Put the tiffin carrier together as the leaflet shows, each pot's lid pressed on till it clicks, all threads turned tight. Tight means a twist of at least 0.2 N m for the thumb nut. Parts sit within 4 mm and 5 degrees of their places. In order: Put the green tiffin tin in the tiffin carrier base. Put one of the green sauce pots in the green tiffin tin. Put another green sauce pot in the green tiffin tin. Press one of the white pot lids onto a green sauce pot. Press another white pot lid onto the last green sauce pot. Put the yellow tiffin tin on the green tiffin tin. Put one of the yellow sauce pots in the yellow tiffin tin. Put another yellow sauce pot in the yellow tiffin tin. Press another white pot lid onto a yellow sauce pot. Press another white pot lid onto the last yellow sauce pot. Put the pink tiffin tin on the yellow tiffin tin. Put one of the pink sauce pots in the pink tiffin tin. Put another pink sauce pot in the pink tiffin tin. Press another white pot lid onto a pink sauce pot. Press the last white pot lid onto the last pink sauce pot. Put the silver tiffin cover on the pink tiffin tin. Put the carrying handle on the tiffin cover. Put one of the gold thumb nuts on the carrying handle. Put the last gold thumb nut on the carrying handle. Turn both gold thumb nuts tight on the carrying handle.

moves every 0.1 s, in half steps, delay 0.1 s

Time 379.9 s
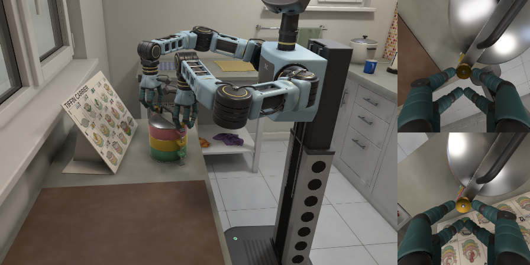C526 R454614541500600500464500407027t518478631i519521631m481510628r481492627e504557600 L490614498500600500536500593027t518521631i519478632m481491628r481508628e523570430

R501500502t500501500m500506501r500492501
Rm500508502r500490502 Lt500499500m500493502r500508502
Rt500501500m500508503r500490503 Lm500491503r500510503
R503498503501504502500m500506502 L501498502498508501500t501500500m500491503r500510503
R503500503501508502500 L501498502498516501500
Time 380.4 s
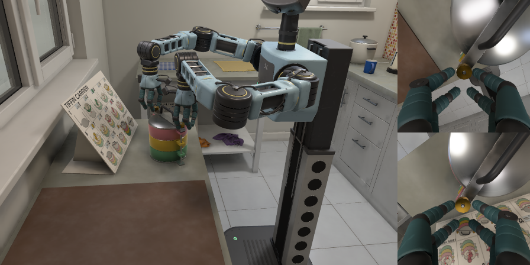C526 R454614541500600500464500407027t518478631i519522631m481518630r481482630e504557599 L490614499500600500536500593028t518521631i519477632m481483630r481516630e522570430

L500498500498524501500
R503500503r500499500 L502500499501524502500m500498500r500502500
Rm500501500r500498500 L502500499501518502500m500498500
Rm500502500
Lr500501500
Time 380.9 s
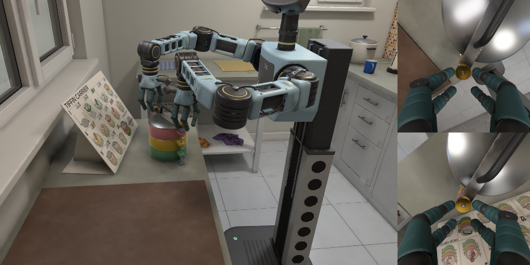C526 R454615541500600500461500408027t518478631i519522631m481521631r481479631e504557600 L490614498499600500549500587028t519522631i519477632m481479631r481521631e523570430

Rt500505500i500494500m500496500r500505500 Lt499495500i500506499m500505500r500495500
Rm500490500r500510500 Lm500507500r500491500
Rt500505500i500494500m500494500r500504500 Lt500495500i500506500m500505500r500496500
Rt500499499i500500499m500496500r500504500 Lt501500500i500501500m500505500r500496500
Rt500506498i500491497m500494498r500506498 Lt500498499i500503499m500501500r500499500
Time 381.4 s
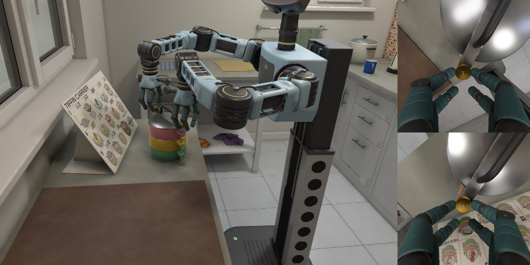C526 R454614541500600500461500408022t518481632i519519632m481515631r481485631e504557600 L490614498499600500550500587022t519518632i519480632m481484631r481515631e523570430

Rt500516493i500475489m500480490r500521490 Lt500488496i500518493m500515494r500485494
Rt500525488i500463479m500468480r500532480 Lt500478490i500532483m500528484r500472484
Rt500527486i500460475m500471480r500529480 Lt500473486i500540476m500534477r500466477
Rm500474482r500526482 L501498502500502500500i500539476m500526482r500474482
Rt500526487 L502498499500510500500i500540476m500526482r500474482
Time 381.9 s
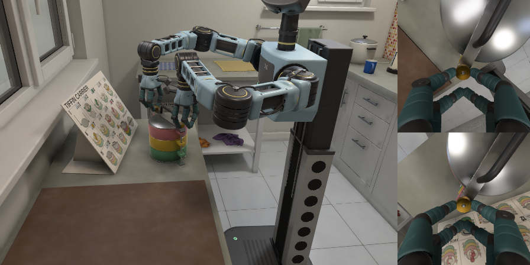C526 R454615541499600500461500408018t518483630i519517631m481505627r481495627e504557600 L490614498499600500550500587019t519516630i519481631m481495627r481505627e523570430

L500498497500520500500
L499498496500528500500i500540475
L499496496500530500500
L497496497500530500500
L497498497500532500500
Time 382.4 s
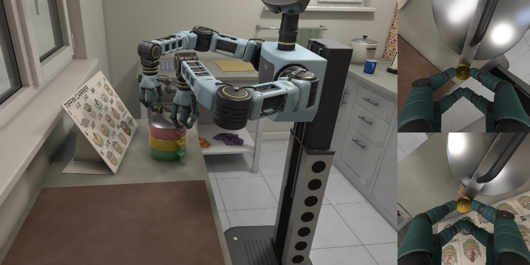C526 R454615541499600500461500408018t518483630i519517631m481505627r481495627e504557600 L490614498500600500563500578018t519516630i519482631m481495627r481504627e523570430

L499498498500532500500
L499498498500532500500
L499498498500524500500
L502498499500518500500
L502498499500514500500
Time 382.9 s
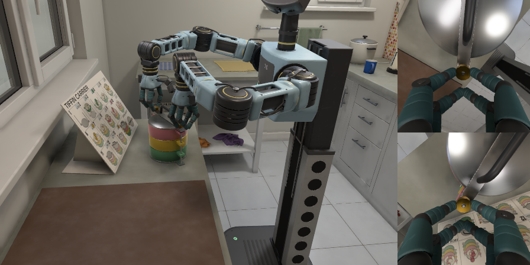C526 R454615541499600500461500408018t518483630i519517631m481505627r481495627e504557600 L489614497500600500578500563018t519516630i519482631m481495627r481504627e523570430

L503498500500512500500
L501498502500512500500
L501498502501512502500
L501498502501512502500
L502498499500512500500
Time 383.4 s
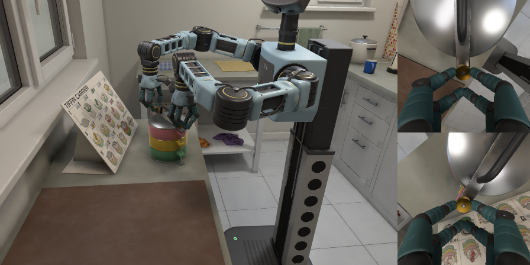C526 R454615541499600500461500408018t518483630i519517631m481505627r481495627e504557600 L488614497500600500583500556018t519516630i519481631m481495627r481504627e523570429

L502496499500512500500
L500496500500512500500
L501498502500512500500i501540475
L501498502500512500500i501540475
L500498500500518500500i502540475
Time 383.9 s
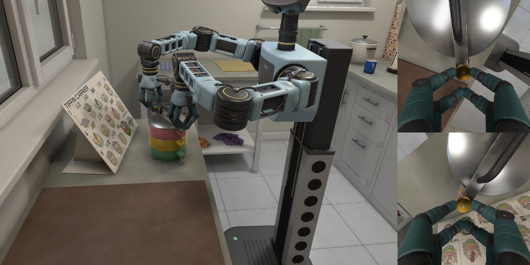C526 R454615541499600500461500408018t518483630i519517631m481505627r481495627e504557600 L488614497500600500587500549018t519516630i519481631m481495627r481504627e523571429

L500498500500524500500i502540475
L499498498500530500500i502540475
L499498498500532500500i502540475
L497498500500532500500i502540475
L497498500500532500500i502540475
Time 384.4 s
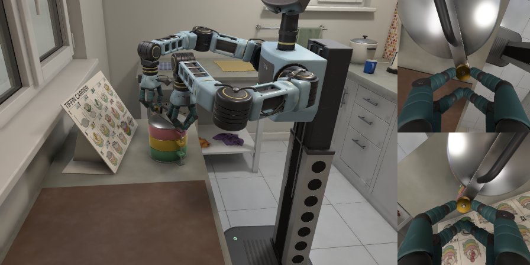C526 R454615541499600500461500408018t518483630i519517631m481505627r481495627e504557600 L487614496500600500594500533018t520516630i519481631m481495627r481504627e523571429

L498498501500532500500i502540475
L498498501500534500500i502540475
L498498501500534500500i502540475
L498498501500534500500i502540475
L498498501500532500500i502540474
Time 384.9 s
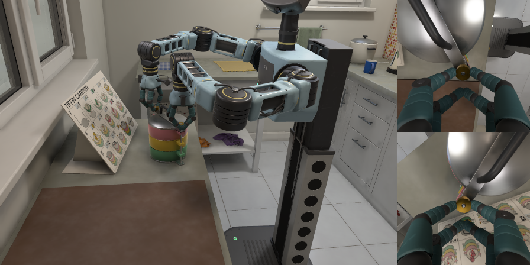C526 R454615541499600500461500408018t518483630i519517631m481505627r481495627e504557600 L486614497500600500600500507017t519515630i519482631m481495627r481504627e522571430

L499496496500532500500i503539475
Rt500525488i500460474 L499496496500532500500t499476488i503539475
L497496497500532500500i503539475
L499498498500530500500i503539475
L499498498500530500500i503539475
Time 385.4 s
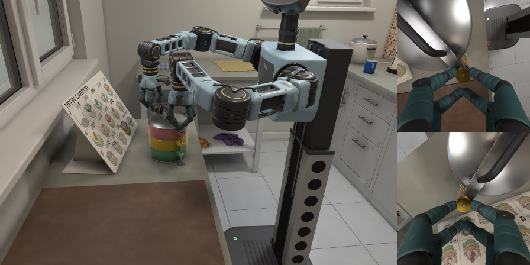C526 R454615541500600500461500408018t519483630i519517631m481505627r481495627e504557600 L485614497500600500599500486014t519514630i519483631m481495627r481504627e522571431

R503500500 L505500496500494500500i500530481
R505500496t500517491i500477484m500473481r500527481 Lt500486493i500523485m500526483r500474483
hold
Lm500527482
Rr500528481 Lt500486493i500522486r500473482
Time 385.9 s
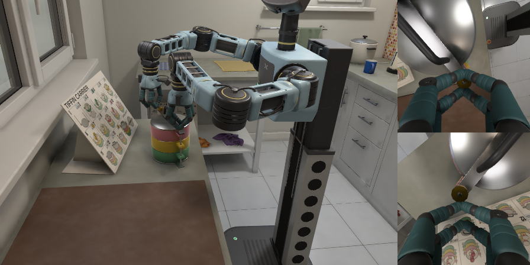C526 R454615541500600500461500408000t518493627i519502625m481505627r481495627e504557600 L485614497500600500599500486000t519504626i519497625m481495627r481504627e522571430

hold
Rt500514493i500480487m500476485r500524485 L503500500500496500500t500487493i500521487m500526483r500474483
Rt500494504i500509505m500507503r500493503 L503502497500486500500t500495497i500510494m500515491r500486491
Rt500500501i500498501m500496499r500505499 L506502498500464500500t500509503i500491503m500496501r500505501
Rt500494503i500508504m500506503r500493503 L512502498500426500500t500516504i500481505m500484503r500517503
Rt500499501i500501501m500499500r500501500 L518502500500392500500t500518504i500478506r500517503
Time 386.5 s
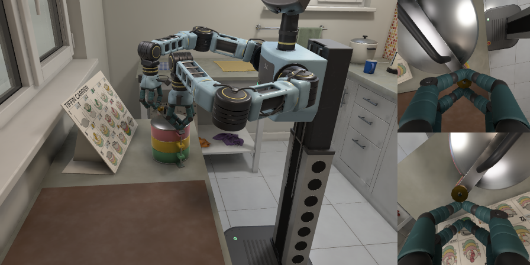C526 R454615541500600500461500408000t518490629i519505628m481507629r481494629e504557600 L486614496500600500600500499000t519509628i519496626m481492628r481507628e523571430

Rt500505498i500493497m500491496r500509496 L519500505500380500500t500510501i500480504m500488502
Rt500509497i500487494m500486494r500514494 L515498506500414500500t500503500i500491502r500506501
Rt500498501i500506502m500505502r500494502 L508498504i500498500
Rt500497502 Li500502500
Ri500508503m500505502
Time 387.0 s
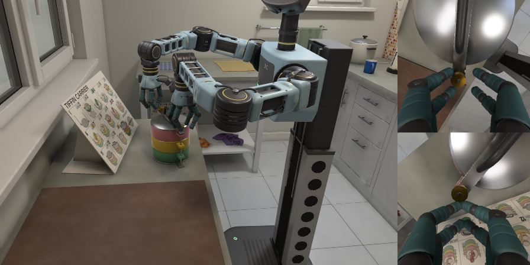C526 R454615541500600500461500408000t518490630i519506629m481508629r481492630e504557600 L488614497500600500582500557030t519522631i519476631m481478631r481522631e523572430

Rr500497501
Rt500489501i500513501m500512501r500488501 Lt500502500i500501500m500498500r500502500
Rt500488500i500512500m500512500r500488500
Ri500510500m500510500 Li500500499
Li500500499
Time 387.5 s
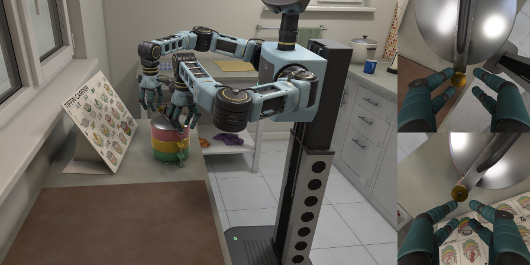C526 R454615541500600500461500408026t518478631i519520631m481520631r481480631e504557600 L488614497500600500582500557031t519524631i519477631m481477631r481523631e523572430

Rr500498500 Li500500499
Li500500501
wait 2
R503498503 L499498498
R504498507 L492498494
R509498508 L490498488
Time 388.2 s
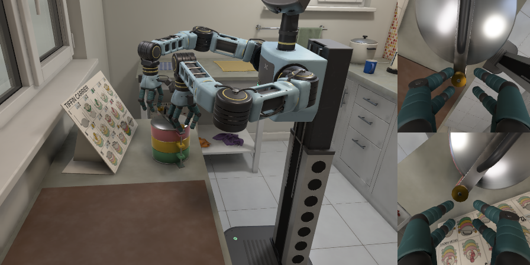C526 R454615542500600500461500408031t518476631i519524631m481523631r481477631e504557600 L488614496500600500582500557032t519524631i519476632m481476631r481524631e523572430

R518498503 L497498484
R525498495499500498500 L506498485
R529498491 L513498484
R525498492499502498500t500502499i500497499m500497499r500503499 L514498488500488500500t500499500i500504499m500503500r500497500
R517498496500506500500t500505499i500491498m500491498r500508498 L513498494500462500500t500495499i500510497m500509498r500491498
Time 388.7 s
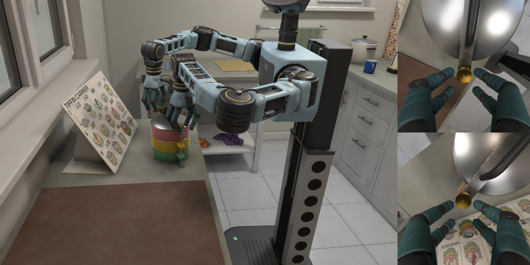C526 R458614541500600500461500408030t518477631i519523631m481523631r481477631e504557602 L488614493500600500582500558031t519524631i519477631m481477631r481523631e525572427

R510498499500510500500t500501500i500497500m500497500r500502500 L511500504500438500500t500498500i500504499m500503500r500497500
R504498502500514500500t500504499i500493498m500493498r500507498 L511500509500424500500i500498501m500499501r500501501
R503500503500512500500t500499501i500503501m500504501r500497501 L509500511500432500500i500496501
R503500503500508500500 L506498508500456500500
Ri500504501
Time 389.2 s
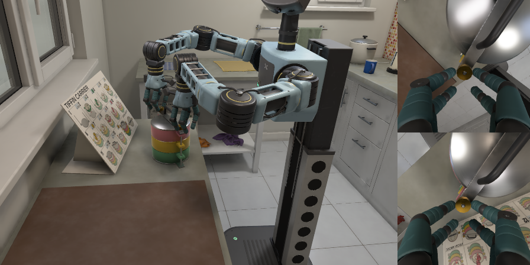C526 R459614541500600500454500411026t518478631i519521631m481520630r481480630e504556603 L490614494500600500548500588027t519522631i519478631m481479631r481521631e525572427

Ri500502500 Lm500499500r500501500
hold
hold
R503498500500502500500i500499500 L503498500500508500500
R504498502500506500500 L502498499500520500500
R503498503500508500500 L500500497500534500500
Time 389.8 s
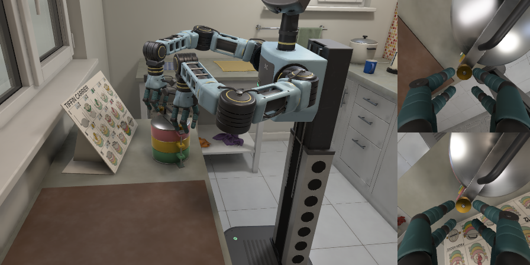C526 R459614541500600500452500412028t518478631i519522631m481522631r481479631e504556603 L490614494500600500552500585028t519522631i519478631m481478631r481522631e525572427

L499500496500540500500
L500500497500538500500
R503498500
hold
hold
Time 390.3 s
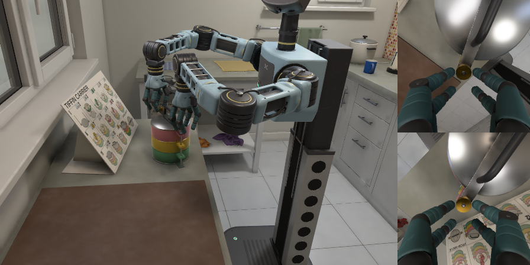C526 R459614541500600500450500413028t518478631i519522631m481522631r481479631e504556603 L490614493500600500568500574028t519522631i519478631m481478631r481522631e525572427

Rt500505500i500495500m500490500r500509500 Lt500490501i500510500m500506500r500494500
hold
Rt500505500i500495500m500495500r500505500 Lt500498500i500502500m500506500r500494500
Rt500502500i500498500 Lt500501499i500500499m500506500r500494500
Rt500510496i500484494m500487494r500513494 Lt500491497i500511496m500507498r500493498
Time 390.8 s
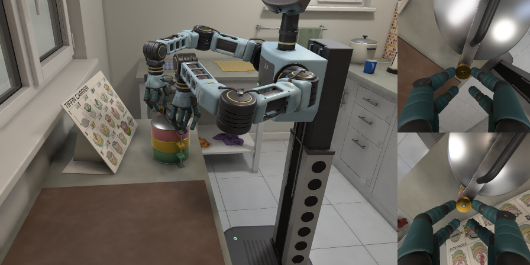C526 R459614541500600500450500413022t518481632i519520632m481514631r481486631e504556603 L490614493500600500568500574023t519519632i519479632m481485631r481515631e525572427

Rt500520491i500470485m500473485r500527486 Lt500481493i500526490m500519491r500481491
Rt500527486i500461476m500466477r500533478 Lt500473488i500536481m500529482r500471482
Rm500474482r500526482 L502498499t500473487i500537479r500475484
Ri500461476m500473482r500526482 L502498499500504500500t500475488i500535481m500519488r500481488
L500498497500514500500t500477489i500534482m500517489r500483489
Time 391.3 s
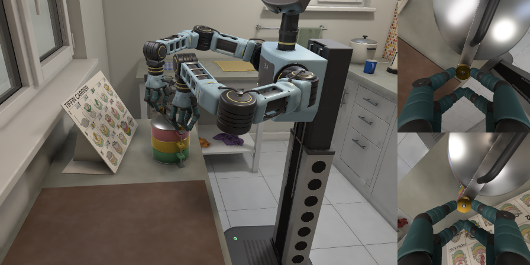C526 R459614541500600500450500413018t518483630i519518631m481505627r481495627e504556603 L490614493500600500568500573019t518516631i519481632m481495627r481505627e525572427

L497498497500522500500i500533483m500516490r500484490
L497498497500526500500t500478490i500532484m500516491r500484491
L497498497501528502500m500515491r500485491
L497498497501528502500t500479490
L497498497500530500500t500479491i500531485
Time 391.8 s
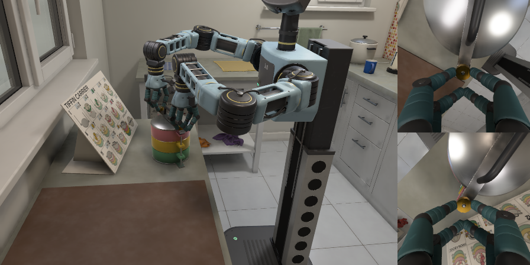C526 R459614541500600500450500413018t518483630i519518631m481505627r481495627e504556603 L489614493500600500580500560019t519516631i519481632m481495627r481505627e525572427

L497498497500530500500
L497498497500530500500
L497500497500530500500
L499500496500526500500
L500500494498520501500
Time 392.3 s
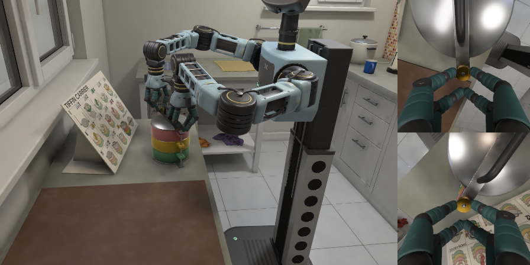C526 R459614541500600500450500413018t518483630i519518631m481505627r481495627e504556603 L488614493500600500591500541018t520516631i519482632m481495627r481505627e525572427

L502498493498514501500i500530486m500514492r500486492
R503498497 L503500497500498500500
L505500496
hold
hold
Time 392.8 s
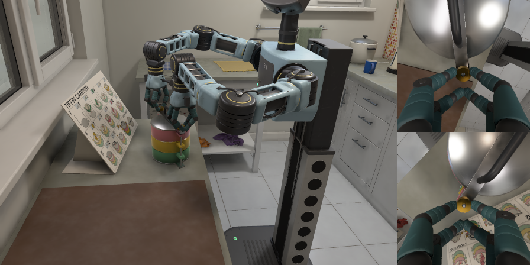C526 R459614541500600500450500413018t518483630i519518631m481505627r481495627e504556603 L488614493500600500592500539018t520516631i519482632m481495627r481505627e525572427

L503498495500500500500t498480491i501529485
Li501529485
L503500497i501529486
Li501529486
Li501529486
Li502529486
Rt500523489i500465479m500477484r500523484 Lt499482493i501527488m500512493r500488493
Rt500511496i500482493m500489494r500511494 Lt500492497i501513496m500506497r500494497
Rt500499500i500501500m500501500r500499500 Lt500501500i500499500m500499500r500501500
Rt500497500i500503500m500504500r500496500 Lt500503500i500497500m500497500r500503500
Rt500496500i500504500m500506500r500495500 Lt500504500i500496500m500495500r500505500
Ri500504500r500496500 Lt500505499i500495499m500490501r500510501
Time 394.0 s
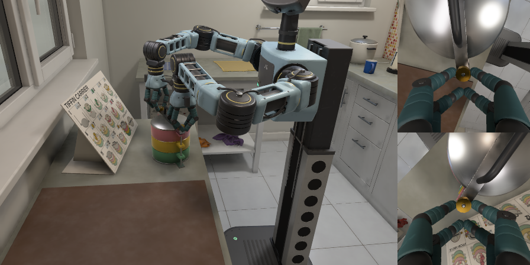C526 R459614541500600500450500413025t518479631i519521631m481508628r481491628e504556603 L488614493500600500592500539025t519519632i519479632m481492627r481509627e525573427

Ri500501500m500503500 Lt499505499m500489502r500511502
Rm500501500 Lt499502500i500500499m500491503r500509503
Rt500501500m500507502r500493502 Lm500494502r500506502
Rm500509502r500491502 L507498499498480501500t500499500i500502500m500496502r500504502
R500498500500496500500t500500501m500508503r500492503 L512498495498452501500
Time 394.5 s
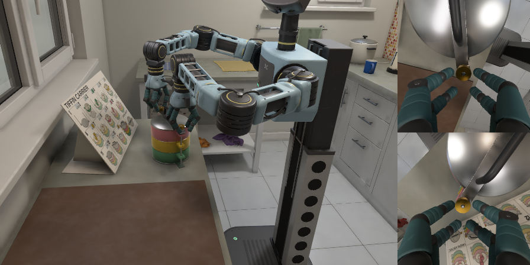C526 R459614540500600500450500413028t518478631i519522631m481514629r481486629e504556603 L488614492500600500592500539030t518523631i519477631m481480630r481520630e525573427

R500498500500494500500m500505502 L515498496498426501500
R500498500500494500500 L514498501500416500500m500499500
Rt500500499 L511498504500432500500
Rt500500499r500499500 L507498505
L503498503500486500500
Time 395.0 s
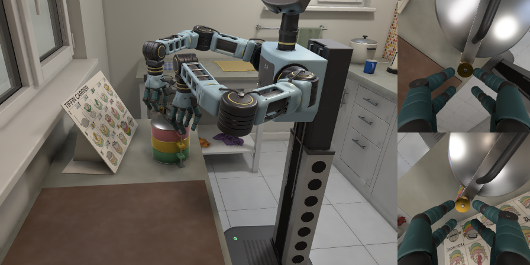C526 R459614540500600500453500412028t518478631i519522631m481520631r481479631e504557602 L490614492500600500561500579029t518523631i519478631m481478631r481522631e526573426

R503500500
hold
L503500500500500500500
hold
R503498503500504500500 L503500500500502500500
R504498505498516501500 L501500502500512500500
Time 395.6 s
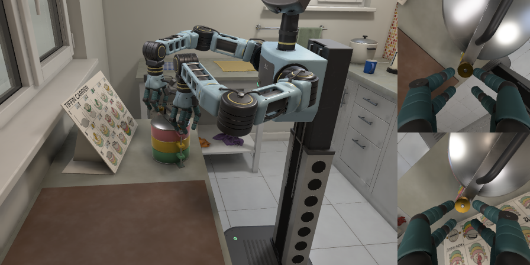C526 R459614540500600500452500412028t518478631i519522631m481520631r481479631e504557602 L490614492500600500561500580029t518523631i519478631m481478631r481522631e526573426

R505498506500526503500t500508500i500495500m500495500r500505500 L501500502500520500500t500492500i500508500m500508500r500495500
R504500505500524503500t500510500 L501498502500518500500t500489500i500510500m500510500
Rt500502500i500495500m500495500 L501498502t500498500i500505500m500505500r500495500
Rt500497500i500499500m500495500r500505500 Lt500503499i500500499m500505500r500495500
R502500499m500496500r500505500 Lt500499499i500505499m500502500
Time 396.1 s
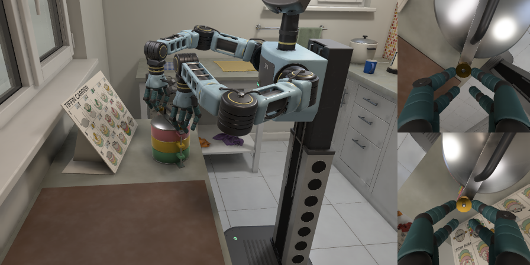C526 R459614541499600500442499419023t518480632i519519632m481515631r481484631e505556603 L490614493500600500568500573023t518520631i519481632m481486631r481516631e525573426

Rt500505499i500495499m500497499r500503499 Lt500484495i500520492m500517493r500484493
Rt500517494i500479491m500483492r500516492 Lt500474489i500532483m500529483r500472483
Rt500525489i500467482m500471482r500528483 Lt500470484i500539475m500533476r500468477
Rt500528486i500461475m500469478r500531479 L500498500500504500500t500472486i500538477m500525482r500475483
Rm500474481r500526482 L497498500500514500500t500474487m500524483r500476484
